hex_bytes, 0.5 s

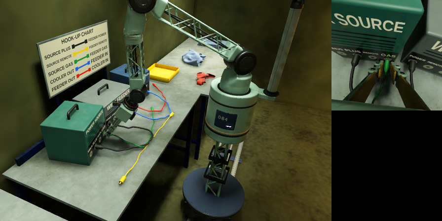R -300 926 1222, -54 84 8, 17 1 99, 27. Base. Camera 1006, 2 53 85, 100 -4 0

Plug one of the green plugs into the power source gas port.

7CE8048097F29D67FCD91800800800
